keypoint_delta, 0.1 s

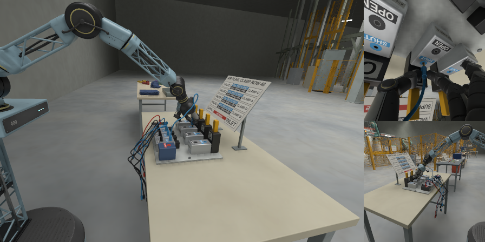R 84 340 1009, 37 82 44, -70 -7 71, 6, tips 0 -16 175, 30 95 176, 0 13 177, -30 108 170. Base. Camera 1309, 2 32 95, 100 -5 0

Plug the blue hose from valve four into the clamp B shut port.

R502503501496500504504501496t500530483i500500500m500454469r500500500 B500500500
